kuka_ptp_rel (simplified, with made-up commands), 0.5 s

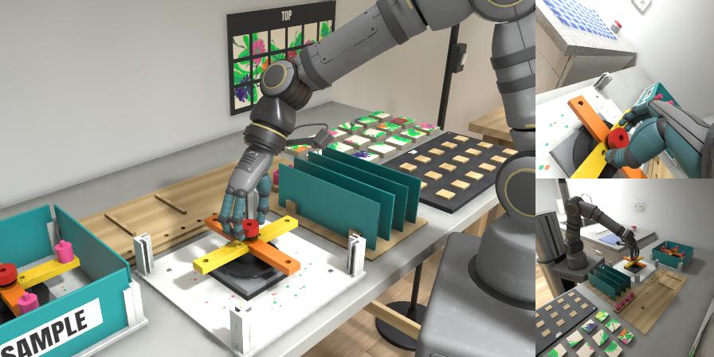R joints 23 16 31 111 36 48 -93, 442 134 85, 0 -1 -100, 25 97 -1, 40, tips 13 13 105, 20 66 106, 6 66 105. Torso joints 525. Base. Camera 133 714 478, 39 -81 -43, -90 -43 0

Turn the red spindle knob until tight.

PTP_REL {A1 -9.66, A2 19.82, A3 3.60, A4 -27.37, A5 -24.05, A6 33.00, A7 -25.29}
GRIP(27.1)
SET_thumb({thumb_x 0.1, thumb_y 8.5, thumb_z 0.1})
SET_index({index_x 0.4, index_y -8.1, index_z 0.1})
SET_middle({middle_x 0.0, middle_y -6.4, middle_z 0.1})
